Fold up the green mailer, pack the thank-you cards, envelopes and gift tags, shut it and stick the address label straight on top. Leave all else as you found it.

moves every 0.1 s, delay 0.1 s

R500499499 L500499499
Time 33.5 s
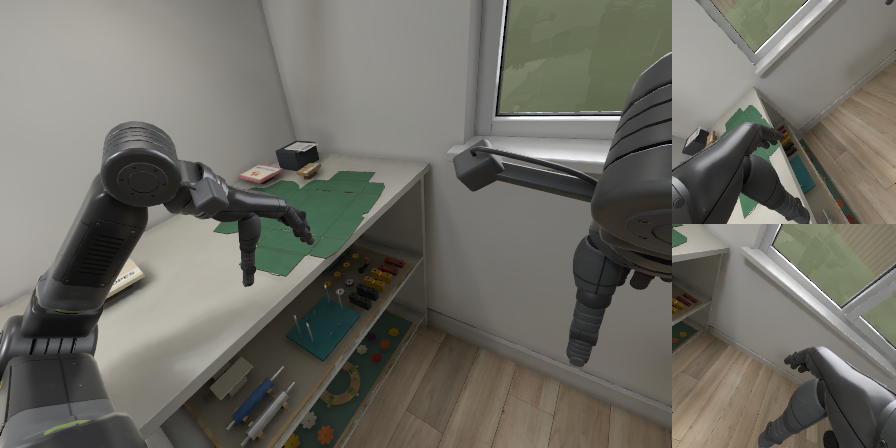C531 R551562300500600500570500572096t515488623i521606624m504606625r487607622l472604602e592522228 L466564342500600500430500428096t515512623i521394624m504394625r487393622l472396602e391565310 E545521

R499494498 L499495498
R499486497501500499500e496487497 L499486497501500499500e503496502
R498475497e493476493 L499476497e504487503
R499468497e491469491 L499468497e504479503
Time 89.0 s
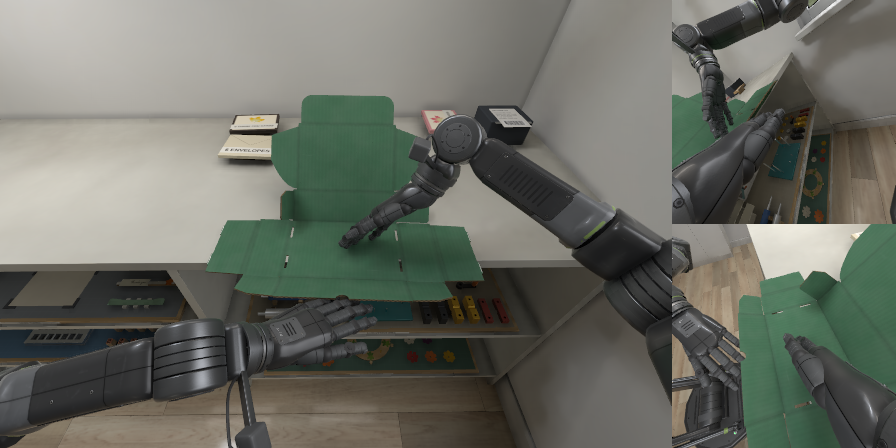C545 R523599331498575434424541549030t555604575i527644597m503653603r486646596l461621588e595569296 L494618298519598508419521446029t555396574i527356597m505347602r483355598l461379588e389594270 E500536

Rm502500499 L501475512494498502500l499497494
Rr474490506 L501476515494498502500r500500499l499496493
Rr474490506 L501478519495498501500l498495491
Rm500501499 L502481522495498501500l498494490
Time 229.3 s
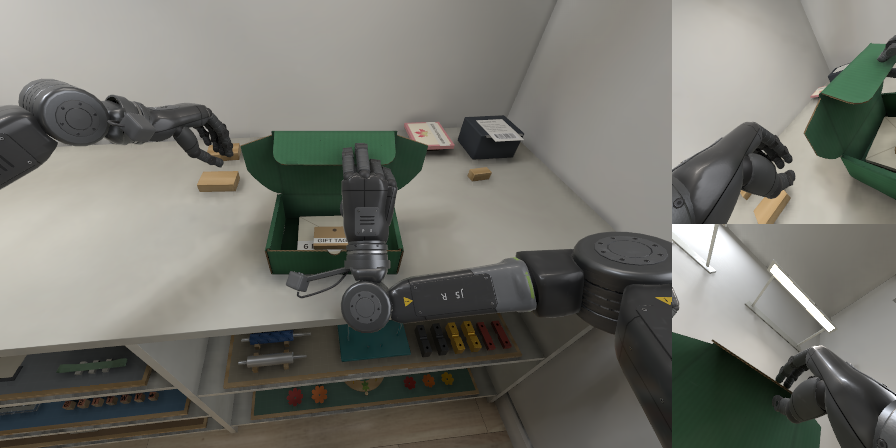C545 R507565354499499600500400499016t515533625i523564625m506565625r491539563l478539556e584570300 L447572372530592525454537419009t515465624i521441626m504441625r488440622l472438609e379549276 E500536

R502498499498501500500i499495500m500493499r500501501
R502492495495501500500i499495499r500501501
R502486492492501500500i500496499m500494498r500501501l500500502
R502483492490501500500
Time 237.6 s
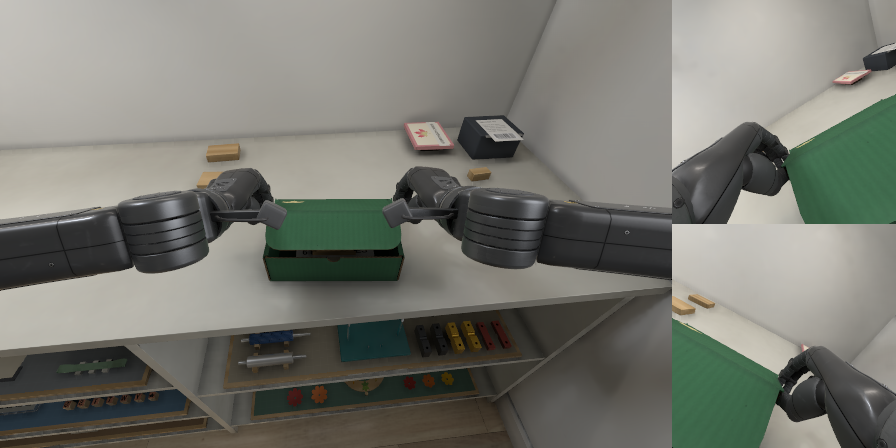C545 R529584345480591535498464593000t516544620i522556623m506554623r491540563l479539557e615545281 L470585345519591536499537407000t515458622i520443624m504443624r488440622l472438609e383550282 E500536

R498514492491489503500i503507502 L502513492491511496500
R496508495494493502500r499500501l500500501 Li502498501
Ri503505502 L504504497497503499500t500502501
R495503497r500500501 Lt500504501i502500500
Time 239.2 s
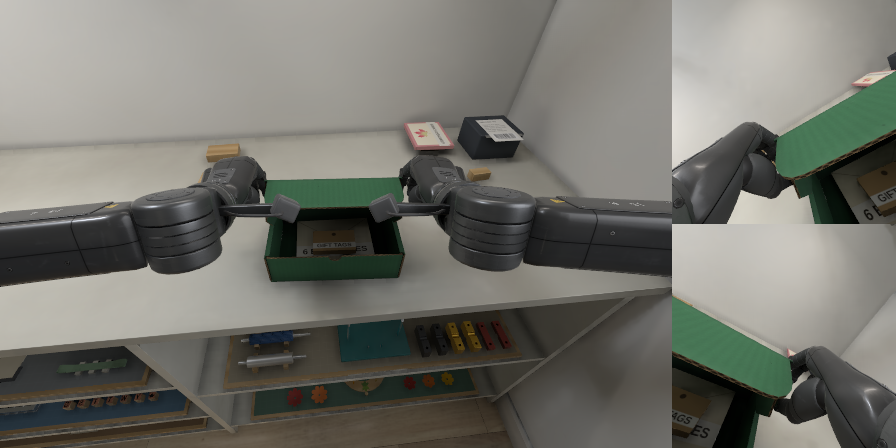C545 R533579349490588547507453588016t515532625i526566627m506561625r490540566l479539559e614543281 L465579349510587547508547412010t515465624i523440626m504441625r488440622l472438609e384548283 E500536

R529488504497494498500i498496499 L473481497496502502500i499501500
R518495509493488496500i499497499 L486483494492504503500
R510500513491484495500 L495485494489505503500
R508501514491483495500 L497486495488505503500
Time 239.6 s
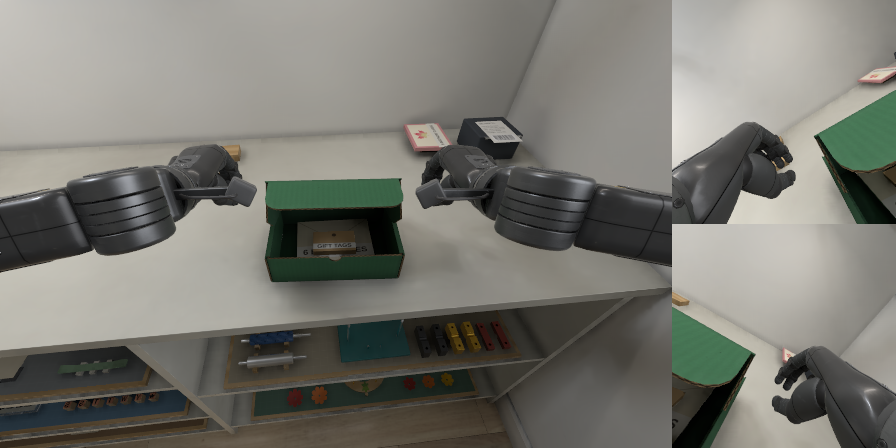C545 R543576352488590541497458591014t515532625i524562625m506561625r490540566l479539559e621542274 L457574348509590542504541409010t515465624i521441626m504441625r488440622l472438609e379544277 E500536

R507500513492483495500 L497485494488506503500
R507500512492483495500 L497484492488506503500
R507500512492482495500 L497484492489506503500
R507500513492482495500 L497484493489506503500
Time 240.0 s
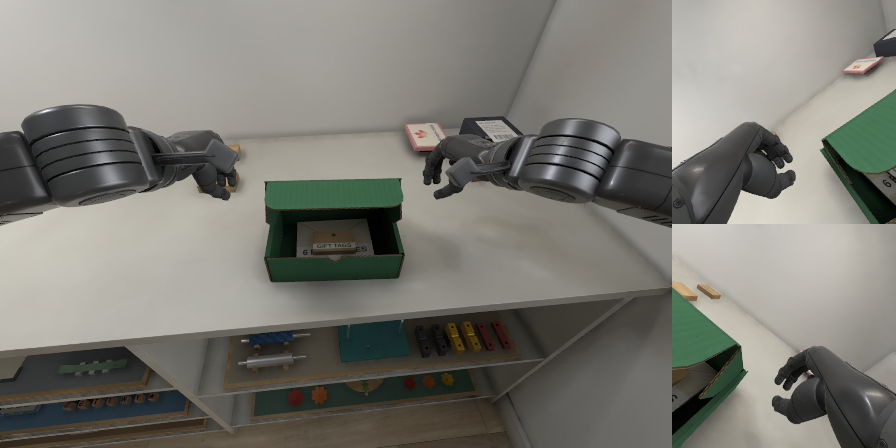C545 R545577356487595529477468592014t515532625i524561625m506561625r490540566l479539559e621540272 L456569346508596528496528404010t515465624i521441626m504441625r488440622l472438609e379540276 E500536

R507500513492483495500 L498485494489506504500
R506500512492484495500e490492511 L498485494489505503500
R503500507495489497500 L498490496492503502500
R501499502498495499500
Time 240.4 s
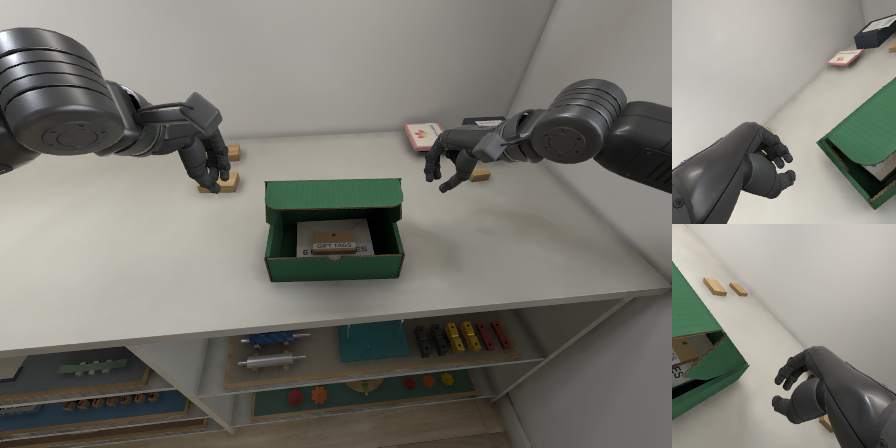C545 R548578361488598516455480587014t515532625i524561625m506561625r490540566l479539559e619537275 L454564343505599513488514402010t515465624i521441626m504441625r488440622l472438609e380536276 E500536

hold
L500499498
hold
R498501504499496499500 L505498499499501501500t500506500i500495500m500494500r500495500l500494500
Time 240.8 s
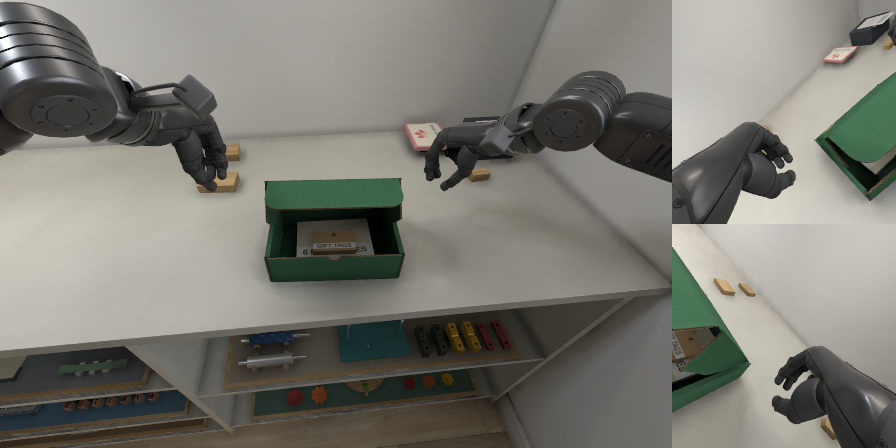C545 R548578361488598513451482585014t515532625i524561625m506561625r490540566l479539559e618537276 L454563342505599510487510401010t515465624i521441626m504441625r488440622l472438609e380535276 E500536

R493503512498489497500 L514497499497502501500t500511500i500489500m500489500r500490500l500489500
R489506520497483495500 L523495500495504502500t500516500i500485500m500485500r500489500l500486500
R487508522496480494500 L525495500493504502500t500517500i500483500m500484500r500487500l500487500
R486508523496479493500 L526494500493504502500t500517500i499483500m500483500r500483500l500484500e523486519
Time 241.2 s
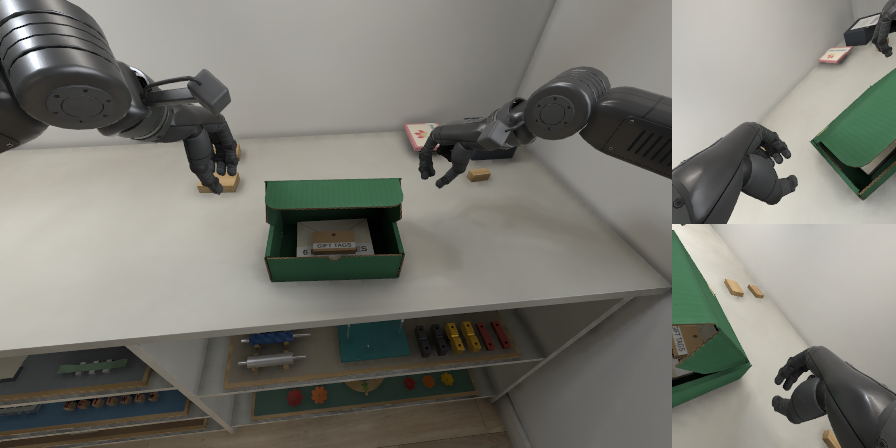C545 R546579366490599510440486579014t515532625i524561625m506561625r490540566l479539559e614538281 L459562342504600506485507401030t515476625i522430626m504430625r488431622l472428610e384533280 E500536

R486507522497480494500 L525494499493503502500
R484507517497480496500 L525493498494503502500r500491500
R482508509496480499500 L525494498494503502500i500499500l500498499
R479509502495479501500 L526494499494504502500
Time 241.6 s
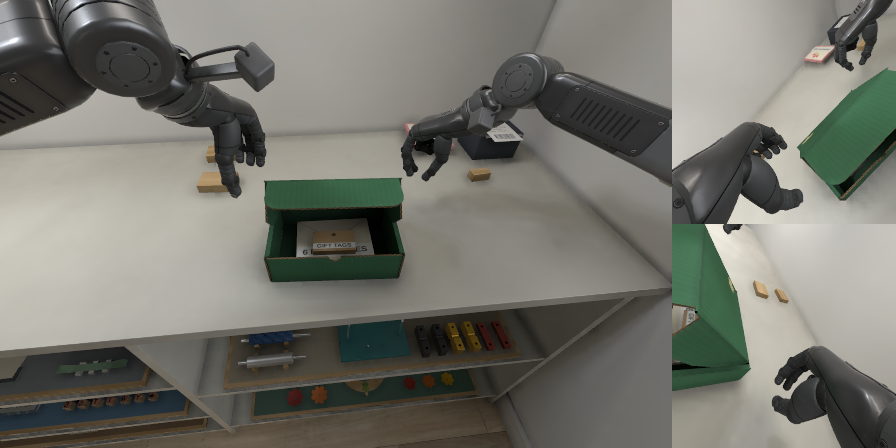C545 R541582374496600502421495561014t515532625i524561625m506561625r490540566l479539559e601541292 L468560342501600496480497402063t515492625i521414626m504414625r488415622l472412610e392528286 E500536

R479510499495480503500 L526495499493504502500l500499500
R478510499495480503500 L526495499493504502500
R478510500494480503500 L525494499494503502500
R478509499494481503500 L524494499494503502500
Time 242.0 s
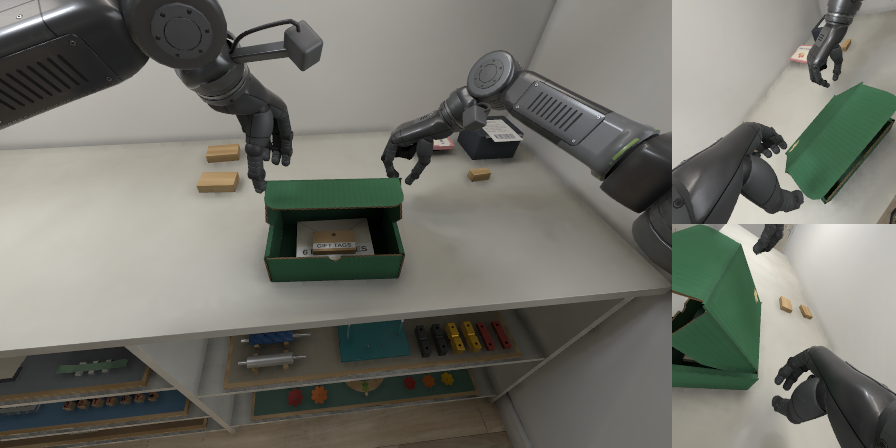C545 R532587374493599492406496534014t515532625i524561625m506561625r490540566l479539559e584547302 L479558341497599486475486404064t515493624i521414626m504414625r488413622l472411609e405525294 E500536

R479509499495483503500 L522495499494503502500
R478509498496485502500 L521496499495503502500
R467509496498490501500 L521497499496503501500
R455509494 L521498500497502501500e522496507
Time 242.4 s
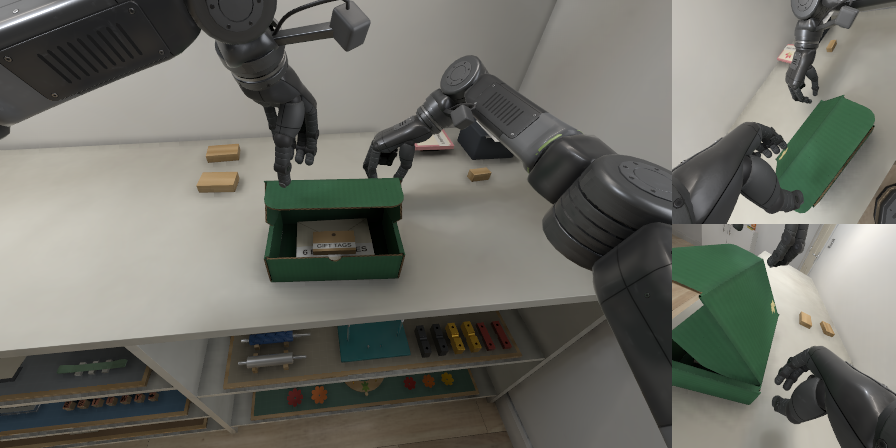C545 R525590374492598485401494515014t515532625i524561625m506561625r490540566l479539559e568548306 L487557341494598480472479406064t515493624i521414626m504414625r488413622l472411609e412523297 E500536

R449509494 L519500501e520495506
R450509494 L520500501
R464505491 L518501501
R481502487e517502500 L518502501
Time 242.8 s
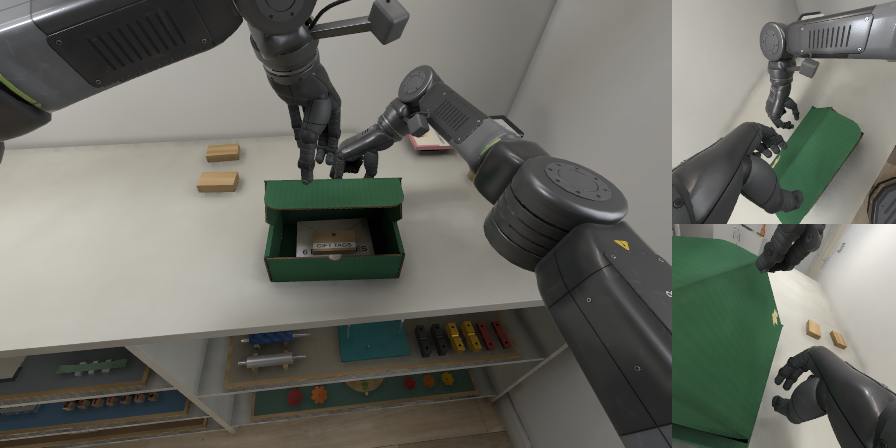C545 R506594373492598483401494511014t515532625i524561625m506561625r490540566l479539559e554550307 L494557341492597477470476408064t515493624i521414626m504414625r488413622l472411609e420522299 E500536

R496499486 L518502502
R501499488 L519502502
R502498493 L512501501
L505500499
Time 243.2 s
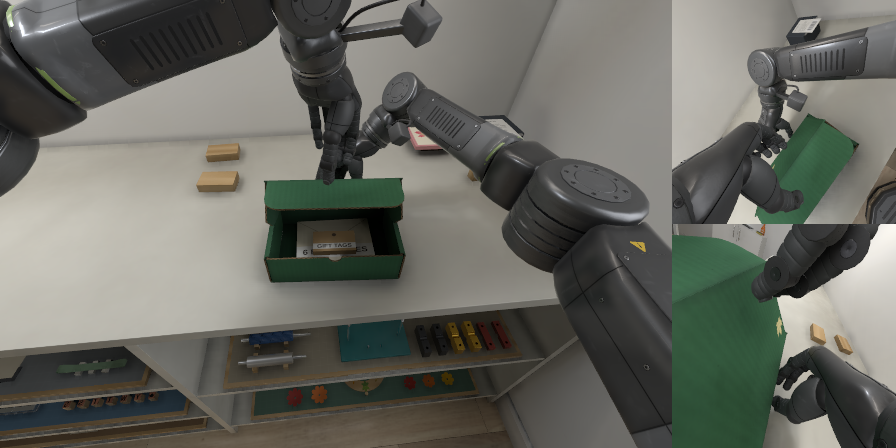C545 R502595369493598484401494511014t515532625i524561625m506561625r490540566l479539559e561550307 L501557342492597477470476408064t515493624i521414626m504414625r488413622l472411609e426522301 E500536

Ri499500500
hold
hold
hold
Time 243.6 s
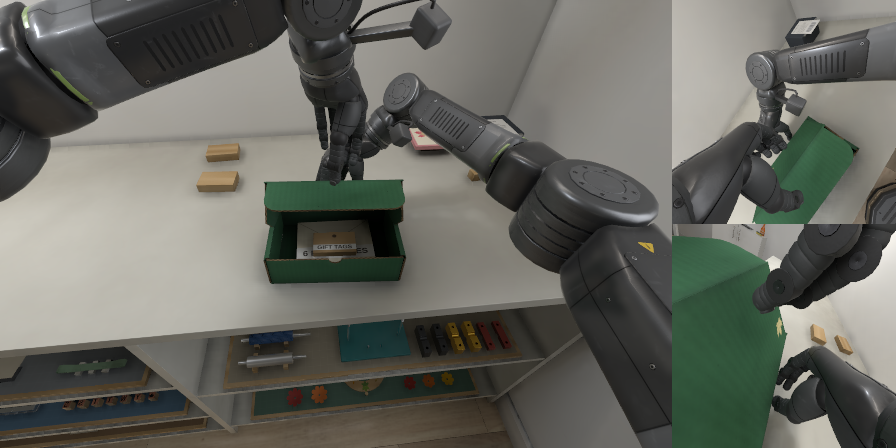C545 R502595368492598484401494511014t515532625i523561625m506561625r490540566l479539559e562550307 L503558342493597477470476408064t515493624i521414626m504414625r488413622l472411609e427522301 E500536

R500498498
R500498497i501500500 L500498499
hold
hold
hold
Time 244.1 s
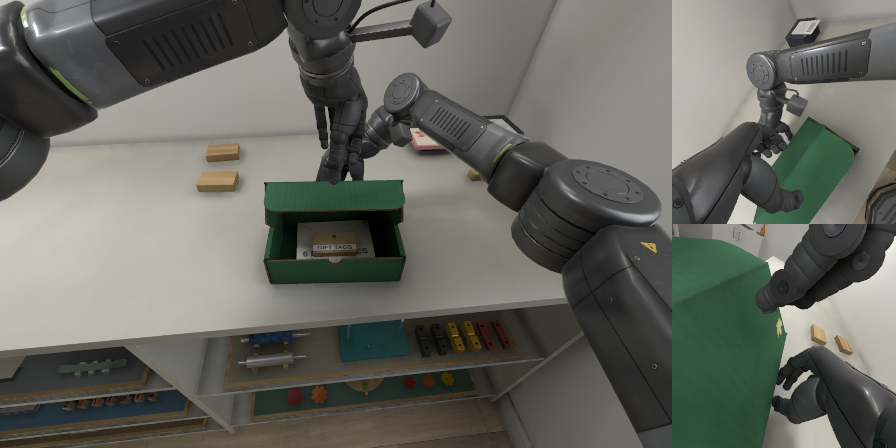C545 R502595368492598484401494511014t515532625i524561625m506561625r490540566l479539559e563550306 L503557342493597477470476408064t515493624i521414626m504414625r488413622l472411609e427522301 E500536

L500508498
L500517498
Ri500499500 L500522496
L500518493
L500516489504500499500
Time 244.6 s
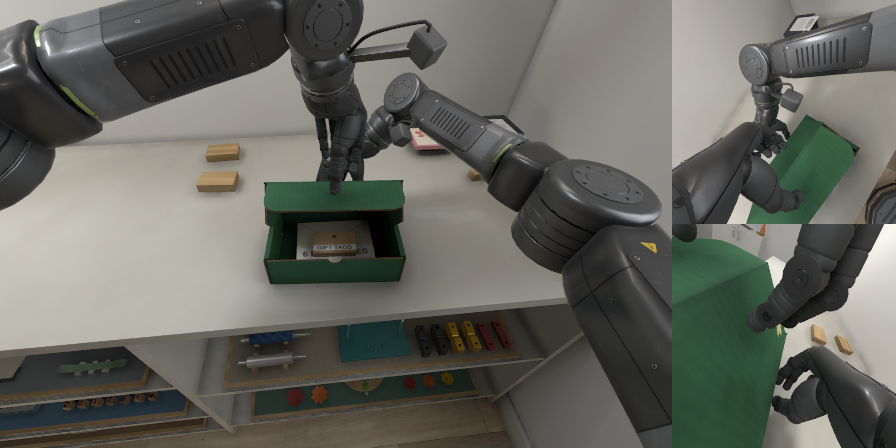C545 R502595368492598484401494511014t515532625i524561625m506561625r490540566l479539559e563550306 L503564342493597477470476408064t515493624i521414626m504414625r488413622l472411609e426525302 E500536

L500515487508500498500
L500515486511500497500e483503496
Ri499500500 L500515487512500496500
L499515489513500495500
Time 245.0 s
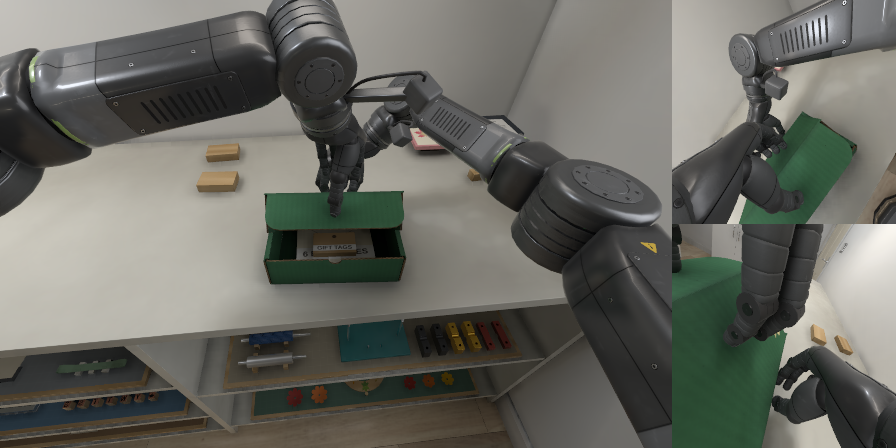C545 R502595368492598484401494511014t515532625i524561625m506561625r490540566l479539559e563550307 L503569338495599485470484406064t515493624i521414626m504414625r488413622l472411609e422527301 E500536

L499516493514500495500
L499515497514500495500t500499500
Ri501500500 L499513501513500496500
L499512503509500497500
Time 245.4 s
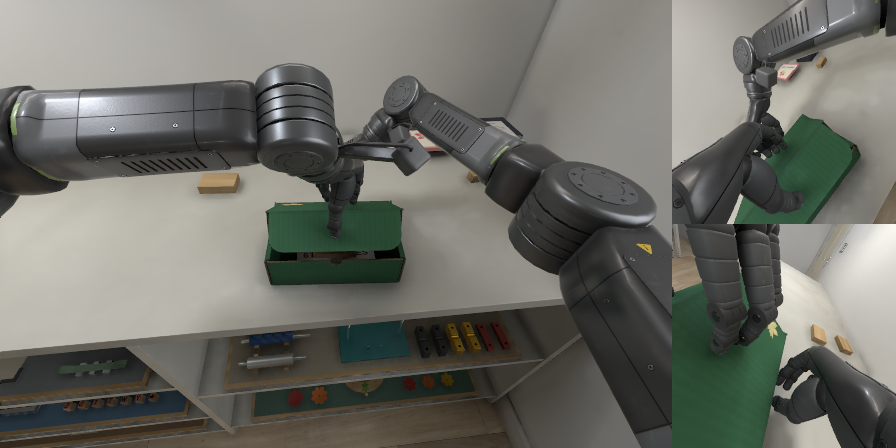C545 R502595368492598484401494511014t515532625i523561625m506561625r490540566l479539559e562551307 L503576337501600503470503405065t515494624i521414626m504414625r488413622l472411609e416530301 E500536

L499510506506500499500t500497500
L500509508t499496500
L500509509502500500500t499495500
L499510506503500499500t499494500
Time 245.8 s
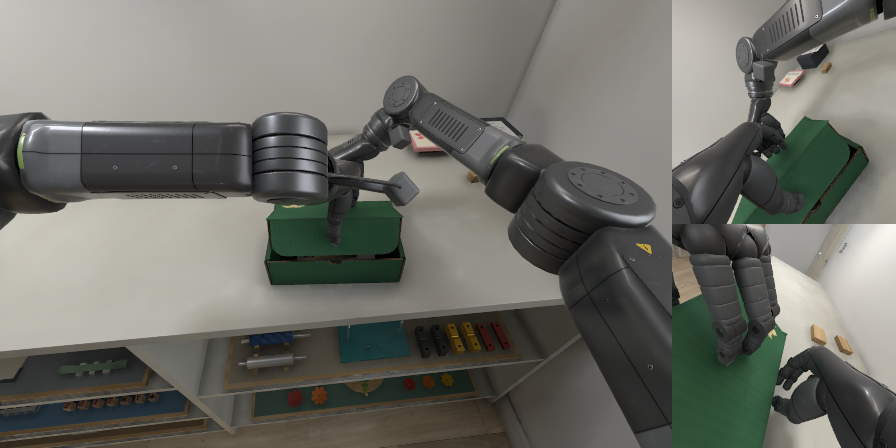C545 R502595368492598484401494511014t515532625i524561625m506561625r490540566l479539559e562551307 L503580339504599512470513406067t516496624i521414626m504414625r488413622l472411609e414533301 E500536

L499510503504500499500t499493500
L499510499504500499500t499492500
L500511498504500499500t498491500e499506501
Ri500501500 L500510495504500499500
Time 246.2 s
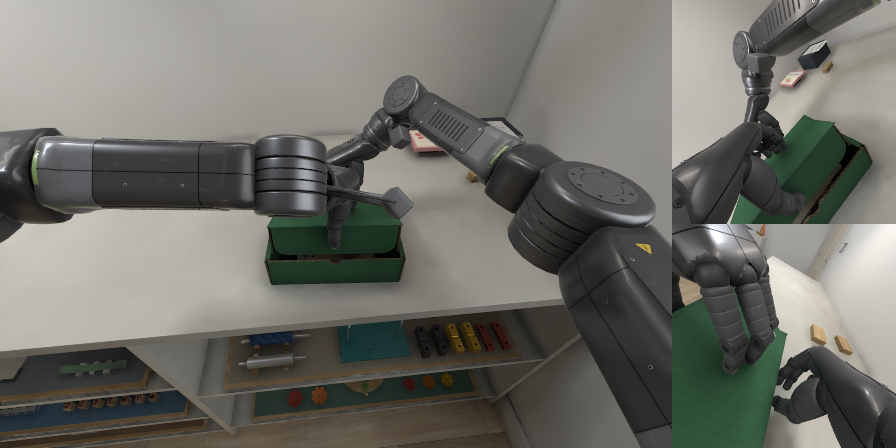C545 R502595369492598484401494512014t515532625i524561625m506561625r490540566l479539559e562551307 L503584340505599516470516406068t516496624i521414626m504414625r488413622l472411609e414536301 E500536

L500509494504500499500t498490500
L500505495
Lt499491501
L500501499
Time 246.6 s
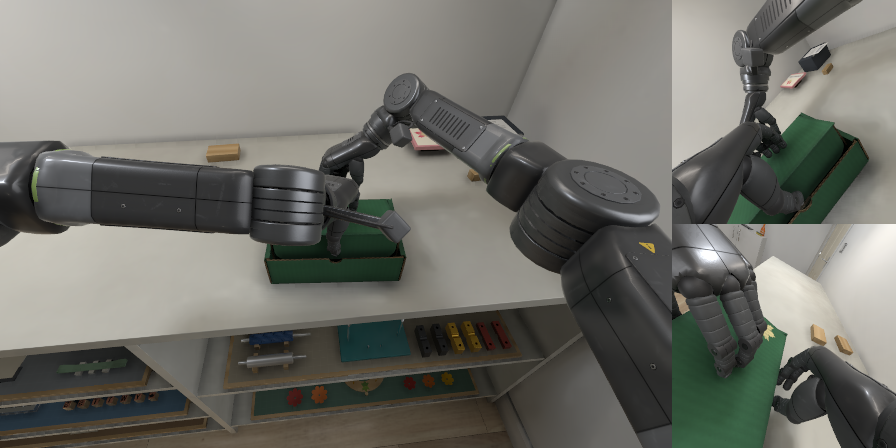C545 R502595368492598484401494511014t515532625i523561625m506561625r490540566l479539559e563550307 L503586338507598520470521407067t515493624i521412626m504412625r488413622l472411609e413537301 E500536

Li501503500m500503501
Lt500493500i501502500m500501500r500503500l500503500
L500501500496500502500t500489499i500504500m500503500
L500501500490501504500t501484499i500507500m500504500
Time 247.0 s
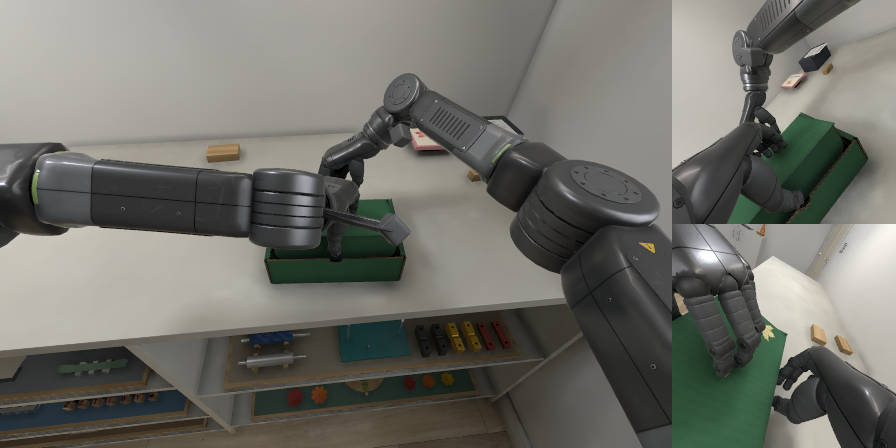C545 R502595368492598484401494511014t515532625i523561625m506561625r490540566l479539559e563551307 L503586337507598520470522407066t515493625i521412625m504412625r488414622l472412610e413537301 E500536

L500501499485501505500t501484499m500505500
L500504499482501506500r500501500l500501500
L500506498481501506500t499488499i500507500
Ri501500500 L500508499482501506500t498490499m501505500
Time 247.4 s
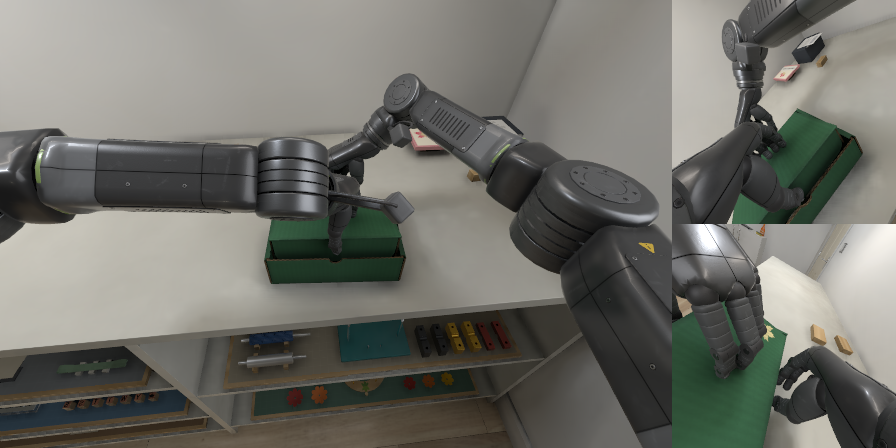C545 R502595368492598484401494512014t515532625i523561625m506561625r490540566l479539559e563551307 L503586337502600505469505405065t518491625i521410625m503410625r488416622l472415609e415535302 E500536

L500510499485501505500e512499504
L500511499487501505500t497485499i500509501m501507500
L500507499491500503500t499491499i500508500m500505500r500497500l500497500
L500503498495500502500t499511500i500499500m500499500l501499500
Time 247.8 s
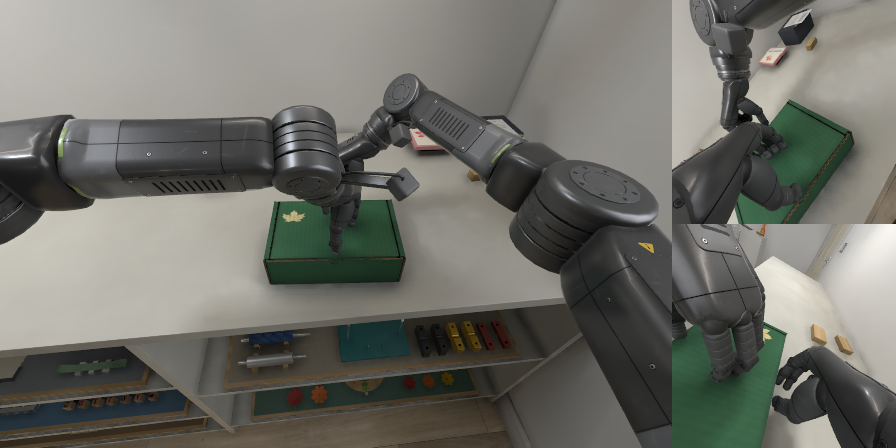C545 R502595368492598484401494511014t515532625i524561625m506561625r490540566l479539559e563551307 L503588336497599490468489406052t516482624i521415625m504414625r488417622l472415609e418535302 E500536

Ll501498500
Ri499500500 Li501497500l500498500
hold
L500499500500500500500
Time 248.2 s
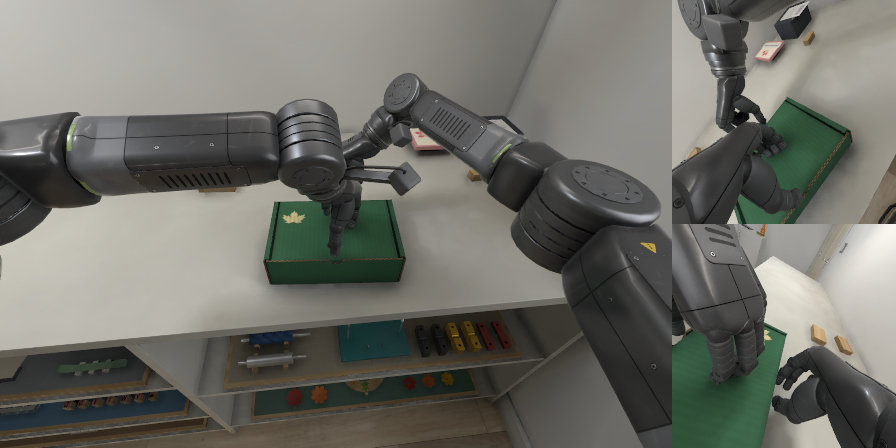C545 R502595368492598484401494511014t515532625i524561625m506561625r490540566l479539559e563550307 L503589336496599487468486406062t515491624i521414625m504414625r488414622l473412609e419535303 E500536

hold
Lm499499501l500499500
hold
hold
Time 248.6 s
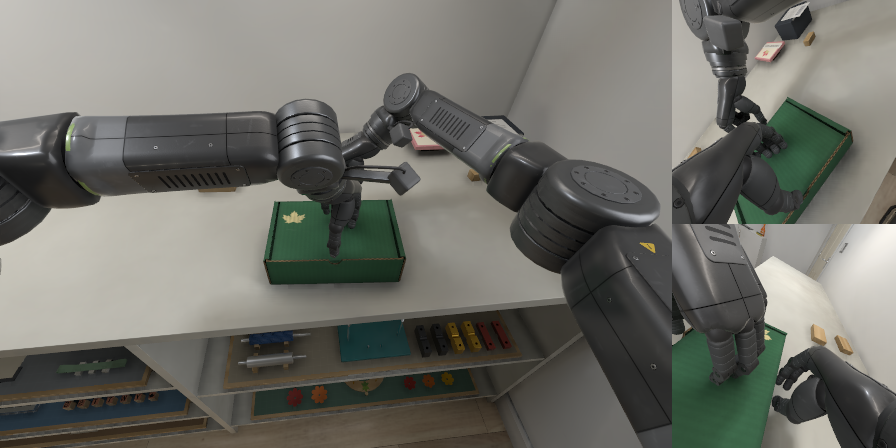C545 R502595368492598484401494511014t515532625i523561625m506561625r490540566l479539559e563550307 L503589336496599487468486406064t515493624i521414625m504414625r488414622l472411609e419535302 E500536

L500501498499500501500
R500499499 L500503498498500501500i499501500
hold
Lm501500500
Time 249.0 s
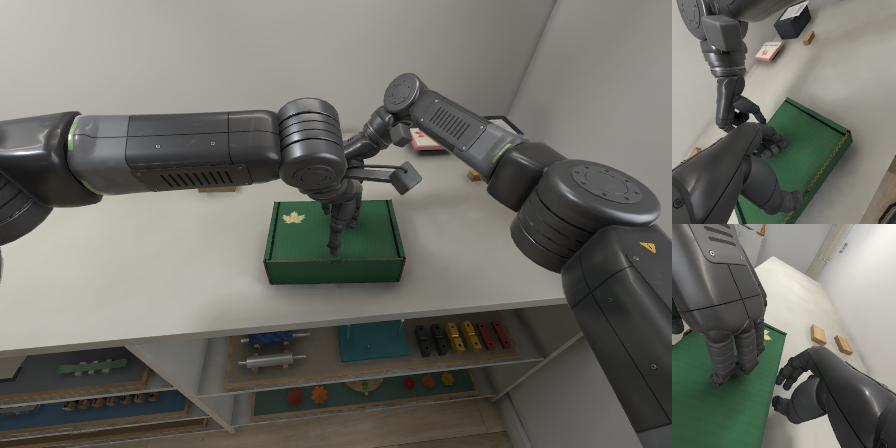C545 R502595368492598484401494511014t515532625i523561625m506561625r490540566l479539559e563550307 L503589337495599486468486406064t515493624i521413625m503414625r488414622l472411609e419535303 E500536

L499503498
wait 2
R506498505500501500500t500494500i500506500m500505500 L499496498t500493500i500507500m500505500r500505500l500504500
R515497511500502500500t500492500i500508500m500508500 L499488498t500488500i500512500m500511500r500511500l500509500
R529491512 L500481499t500487500i500513500m500512500r500512500l500508499
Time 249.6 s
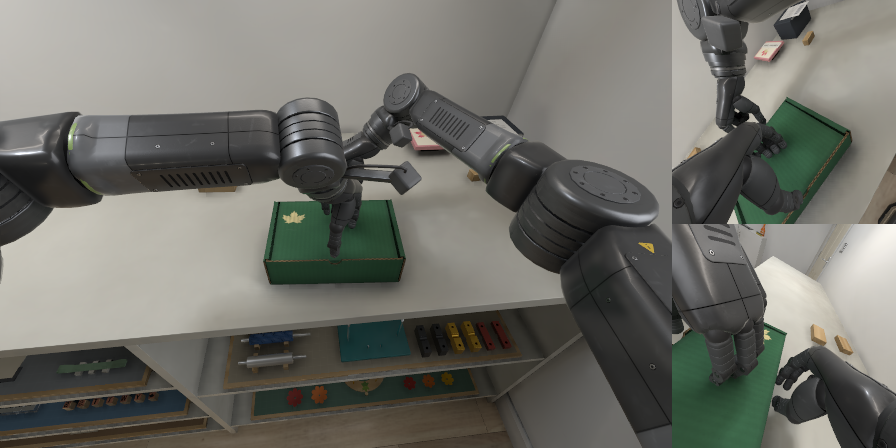C545 R503595369492598484401494512020t515530625i523564625m506564625r490540566l479539559e561550307 L503588336495599486468485406057t515489624i521417625m504417625r488417622l473415610e419534303 E500536

R540486507 L498479500499500500500t500489500i500512500m500512500r500512500l500505498
R545482502501503500500 L489484501497499500500t500491500i500512500m500512500r500513500l500507499
R544483498502507500500 L479490504496497499500t500491500i500511500m500512500r500513500l500512500
R536484494504512499500e558492487 L472495506495496499500t500491500i500510500m500510500r500506499l500512500
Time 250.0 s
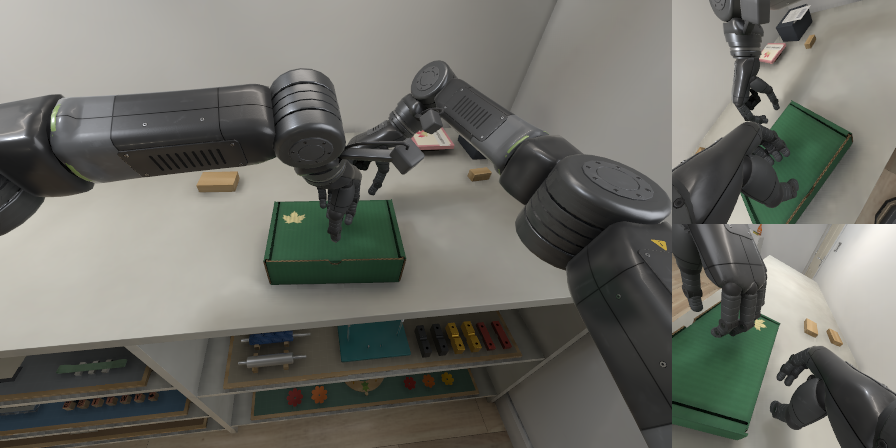C545 R518590372491598485401494515029t515525625i523569625m506569625r490540566l479539559e571548305 L500582337495598483469482406027t515475624i521433625m504433625r488433622l473425609e416532301 E500536

R530485490505516498500e561490481 L469496506494496498500t500491500i500505500m500505500r500505499l500511500
R526484487505518498500e557488477 L469496506494496498500t500497500i500503500m500503500l500505500
R525485486506519499500e551489476 L469496506494496498500t500497500l500503500
R525485487506519499500 L469496506494496499500t501498499i500503499m500502499
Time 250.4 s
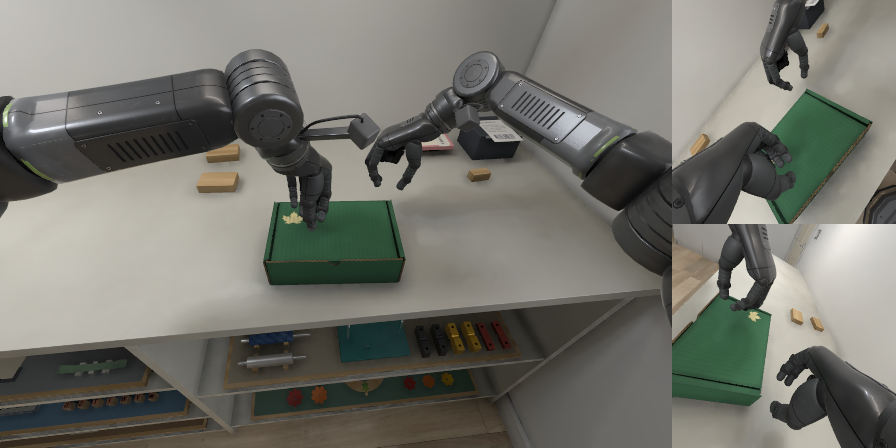C545 R528585370491599492406495532029t515525625i523569625m506569625r490540566l479539559e589545299 L490581339499597477473477406012t515467624i521440625m504440625r488440621l472437609e410533299 E500536

R525485487506519499500 L469495506494496499500t500499500i500501500m500501500l500501500
R525484487506519499500 L469495506494496499500t500497500i500502500m500501500
R523485488505517499500 L471496505495496499500t501493498i500503499m500502499e486501492
R515490491503512499500 L480497503497497499500t500500501i500499500m500499500e492499495
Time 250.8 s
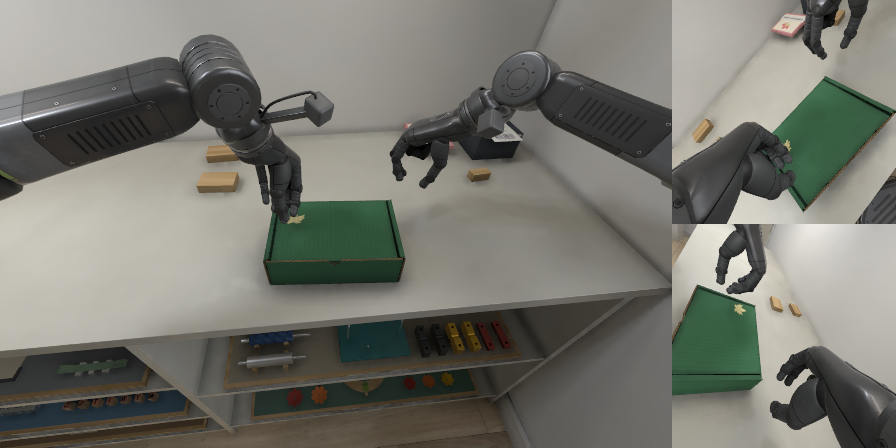C545 R538580366492600502417492555029t515525625i523569625m506569625r490540566l479539559e605540289 L479579341502595469478470407008t515465624i521442625m504442625r488441621l472438609e403535296 E500536

R506496496 Lt500502501
Lt499504501
hold
hold
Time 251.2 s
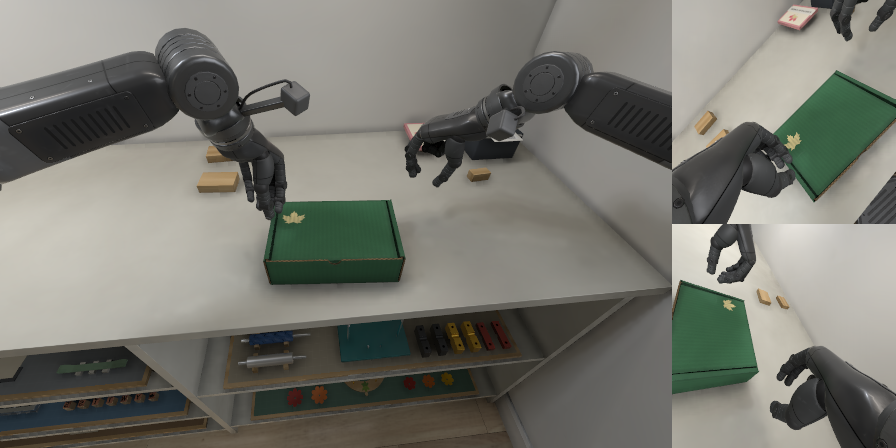C545 R542577364493600505423491563029t515525625i523569625m506569625r490540566l479539559e610538285 L474579342503594466480467408008t515465625i521441625m504441625r488441621l472438609e400535294 E500536

hold
hold
R499498498
hold
hold
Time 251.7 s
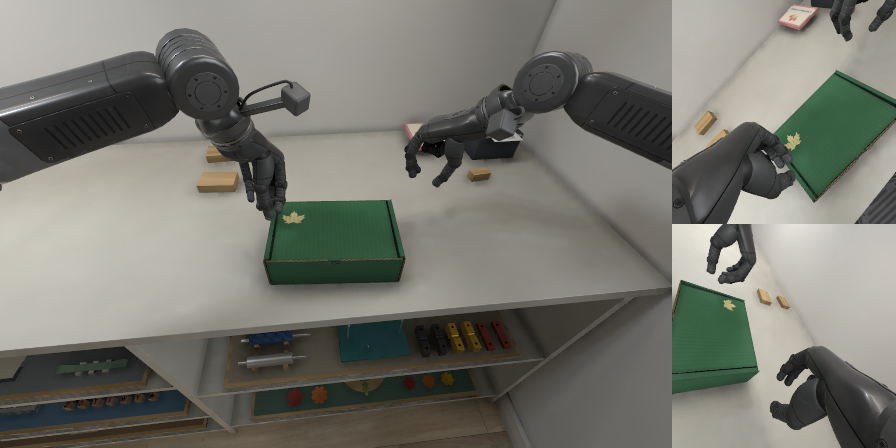C545 R542577364493600505423492563029t515525625i523569625m506569625r490540566l479539559e610538285 L474579342503594466480467408010t515466624i521441625m504441625r488441621l472438609e400535294 E500536

R499499499
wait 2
B503497501
B510490505
B518482508
B519481509
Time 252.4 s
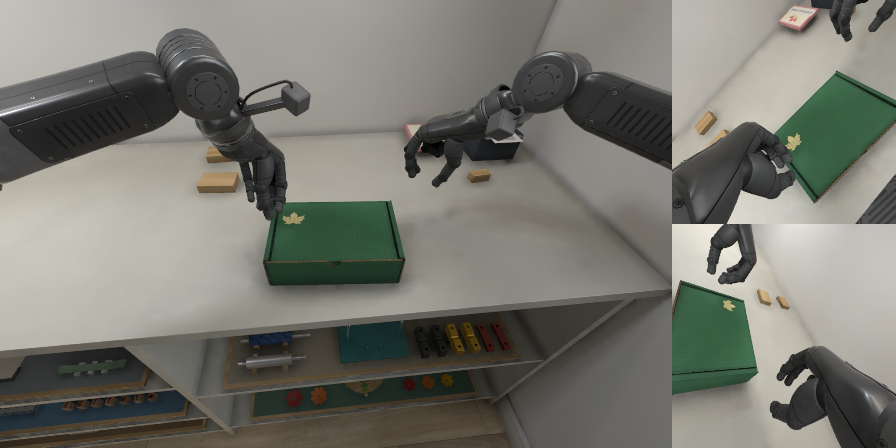C545 R542577364494600506423492563029t515525625i523569625m506569625r490540566l479539559e611538286 L474578343503594467480468407010t515466624i521441625m504441625r488441621l472438609e401535295 E500536

B511488505
R500498498
hold
hold
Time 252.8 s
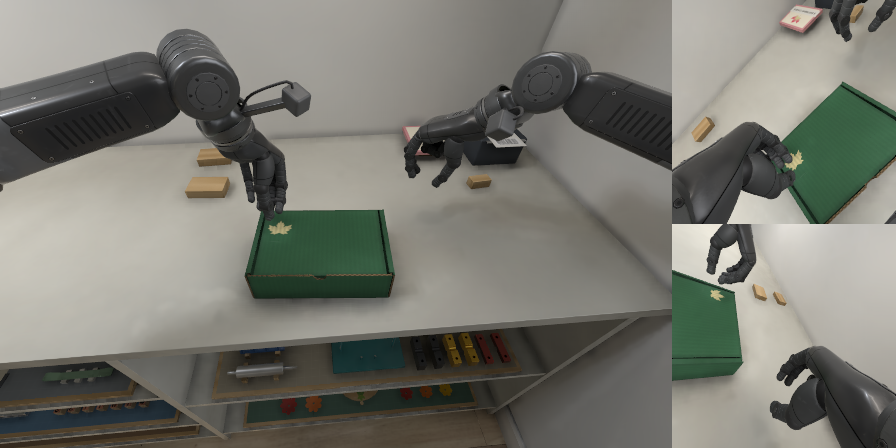C545 R541578363493600505423492563029t515525625i523569625m506569625r490540566l479539559e609538283 L473579341503594466480467408010t515466624i521441625m504441625r488441621l472438609e398534292 E500536

hold
hold
hold
hold
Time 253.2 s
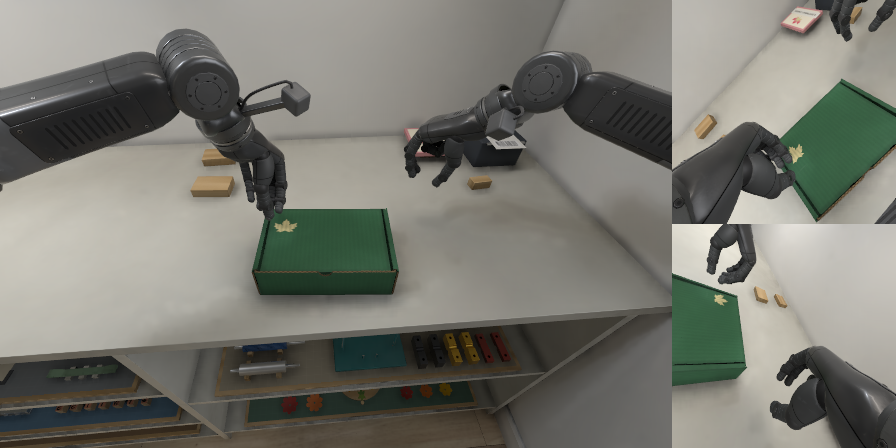C545 R542577364494600505423492563029t515525625i523569625m506569625r490540566l479539559e610538285 L474579343503594466480467408010t515466624i521441625m504441625r488441621l472438609e400535294 E500536

hold
hold
hold
hold
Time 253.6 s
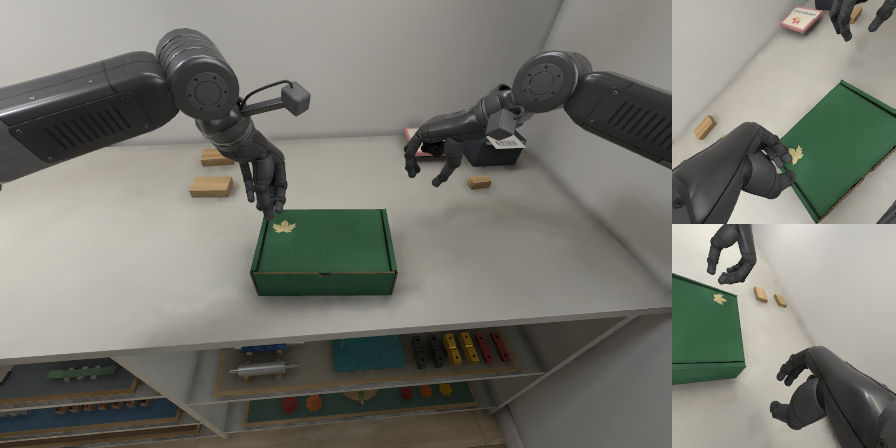C545 R542577364493600505423492563029t515525625i523569625m506569625r490540566l479539559e610538285 L474579342503594466480468408010t515466624i521441625m504441625r488441621l472438609e400535294 E500536

R499499500
R497498502502500502500
R495497507504500504500e498510504
R493496512507500507500e499518504
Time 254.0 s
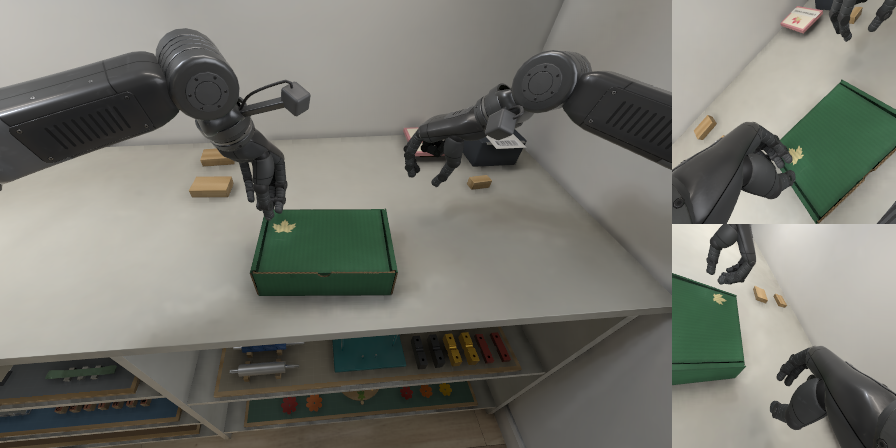C545 R541577364493600506423491563029t515525625i523569625m506569625r490540566l479539559e610538285 L474579342503594466480467408010t515466624i521441625m504441625r488441621l472438609e400535294 E500536

R493495517509501509500e499522504
R494494521511502511500e499525503
R498493525513503513500e499530502
R503492528514505515500e499535501
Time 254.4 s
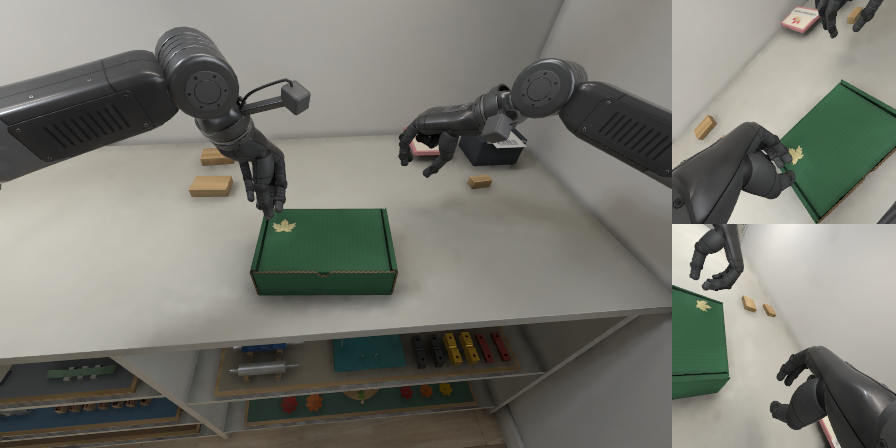C545 R539575371482597516425476562029t515525625i523569625m506569625r490540566l479539559e610546286 L474578342503594466480467408010t515466624i521441625m504441625r488441621l472438609e400534294 E500536

R510493531515508516500e499539499
R520494532516511515500e499541496
R531497532517513515500e499542493
R543500530516516514500e500543489
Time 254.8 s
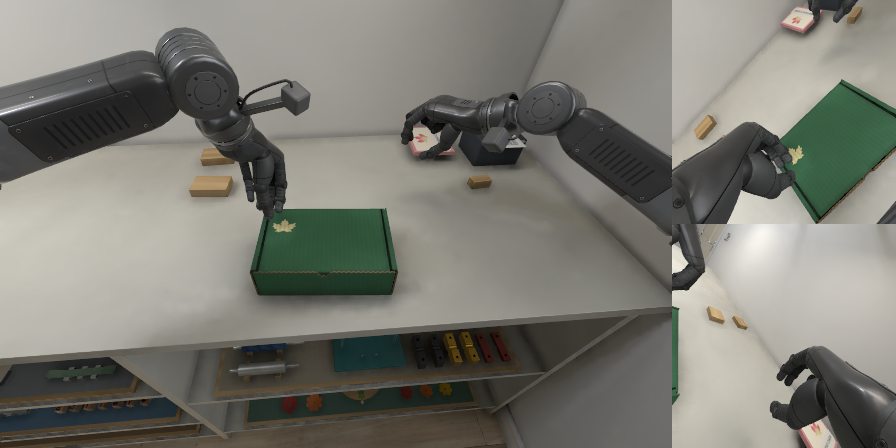C545 R542573384466587537438450561029t515525625i523569625m506569625r490540566l479539559e609560285 L474579342503594466480467408010t515466624i521441625m504441625r488441621l472438609e400534294 E500536

R554506528515519513500e500543486
R562510523514521511500e500541484
R568514517513521509500e500538482
R573518511511522506500e500535481
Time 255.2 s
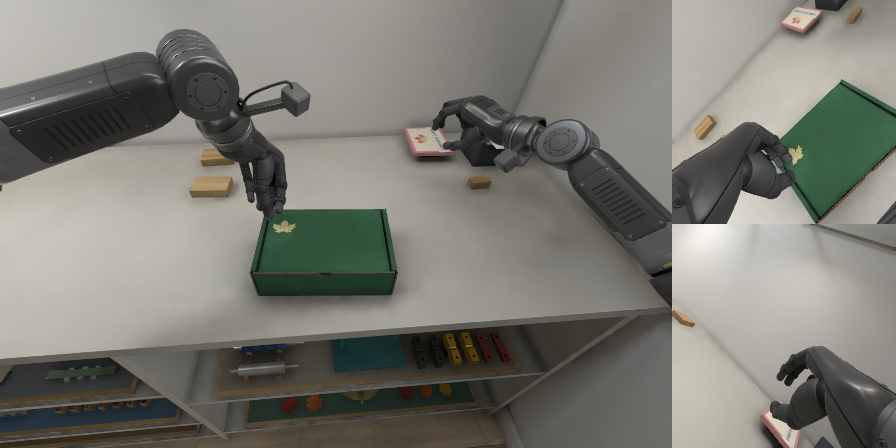C545 R561574396464571561463429560029t515525625i523569625m506569625r490540566l479539559e610576280 L474579342503594466480467408010t515466624i521441625m504441625r488441621l472438609e400535294 E500536

R574521505509522505500e500531480
R569521500507520503500e500526481
R563521495506518502500e500522482
R553519493504515500500e500518485
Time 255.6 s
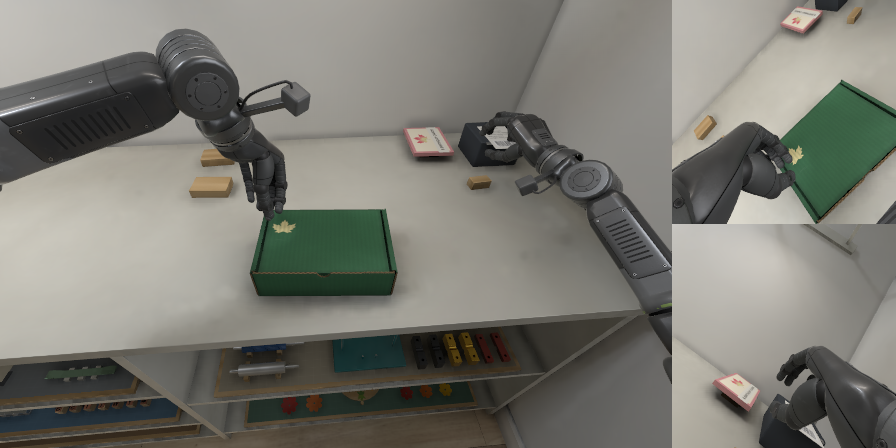C545 R592583399481559578487419558029t515525625i523569625m506569625r490540566l479539559e610590271 L474579342503594466480468408010t515466624i521441625m504441625r488441621l472438609e400535294 E500536

R541514493503512500500e500513488
R527509494502509500500e499509493
R514504496
R504500498
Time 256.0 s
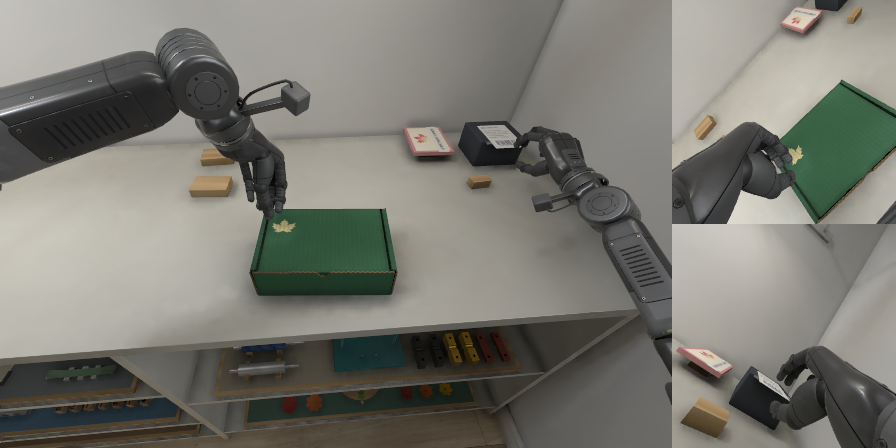C545 R608588397493556583496417556029t515525625i523569625m506569625r490540566l479539559e610594267 L474579342503594466480467408010t515466624i521441625m504441625r488441621l472438609e400534294 E500536

R500499499
hold
hold
hold
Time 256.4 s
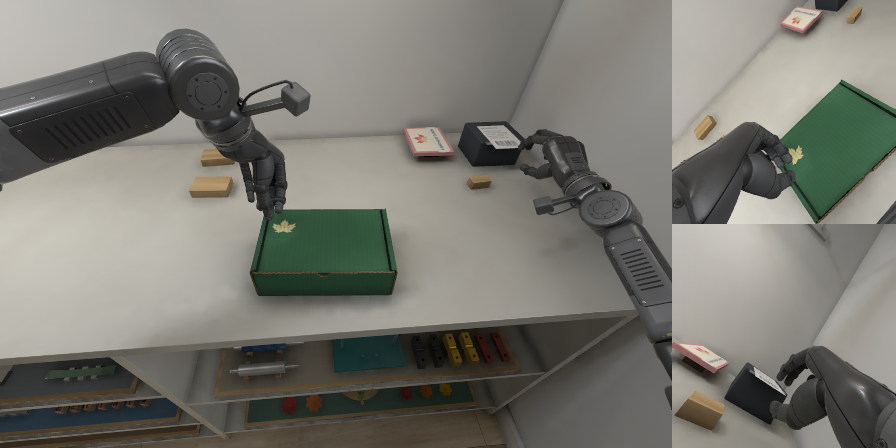C545 R609589397493556583496417556029t515525625i523569625m506569625r490540566l479539559e610594267 L474579342503594466480467408010t515466624i521441625m504441625r488441621l472438609e400535294 E500536

hold
hold
R498497499
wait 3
R498500509
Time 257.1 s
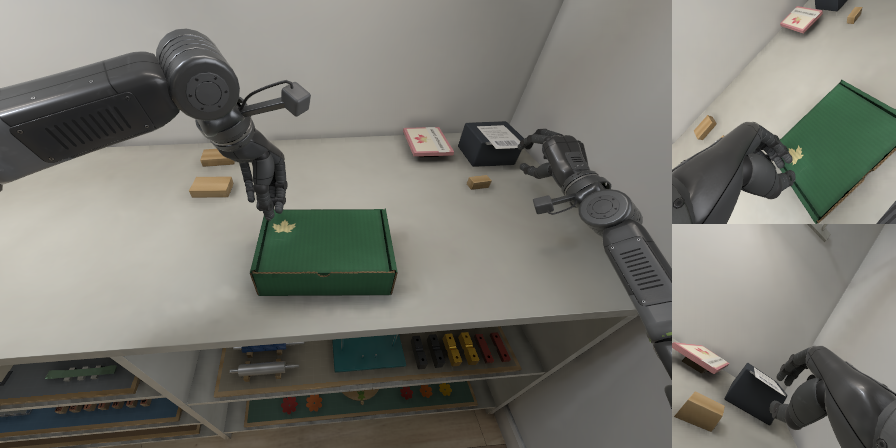C545 R608589397493556583496417556029t515525625i523569625m506569625r490540566l479539559e610594267 L474579342503594466480467408010t515466624i521441625m504441625r488441621l472438609e400535294 E500536

R498502518501500499500
R496504525
R496504525
R496502523501500500500
